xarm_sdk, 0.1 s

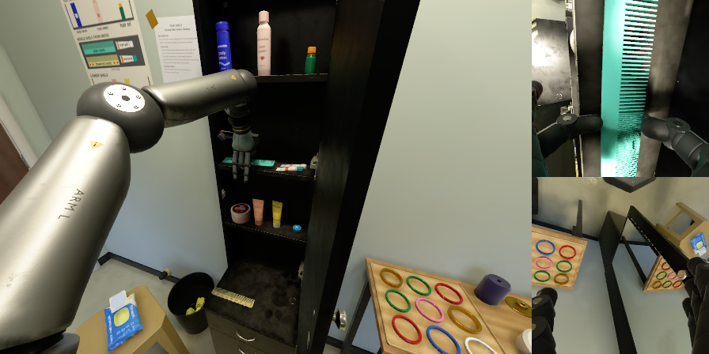R 279 -243 655, 21 31 -93, -44 87 20, 126, tips 0 -75 145, 23 74 147, 0 74 147, -23 74 147. L 747 281 601, 37 1 -93, 93 -4 37, 34, tips 0 28 129, 23 -82 143, 0 -23 130, -23 -91 139. Base. Head 17 25. Camera 142 26 847, 86 27 -43, 30 -95 0
right.set_servo_cartesian([279.4, -242.5, 655.3, 168.0, 18.9, -157.1])
right.set_gripper_position(850)
right.move_thumb(0.0, -75.3, 145.1)
right.move_index(23.0, 73.6, 146.7)
right.move_middle(0.0, 73.6, 146.7)
right.move_ring(-23.0, 73.6, 146.7)
left.set_servo_cartesian([746.5, 280.8, 600.8, 158.0, -1.6, 88.1])
left.set_gripper_position(227)
left.move_thumb(0.0, 27.9, 129.2)
left.move_index(23.0, -81.8, 143.2)
left.move_middle(0.0, -23.4, 130.2)
left.move_ring(-23.0, -90.7, 138.9)
base.move(0.0, 0.0, 0.0)
head.move(17.3, 25.1)

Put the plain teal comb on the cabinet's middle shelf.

right.set_servo_cartesian([278.8, -242.3, 655.6, 168.0, 18.9, -157.1])
left.set_servo_cartesian([746.3, 281.4, 600.6, 157.9, -1.6, 88.1])
left.set_gripper_position(126)
left.move_thumb(0.0, 24.0, 127.4)
left.move_index(23.0, -81.9, 143.0)
left.move_middle(0.0, -20.2, 129.7)
left.move_ring(-23.0, -91.7, 138.5)
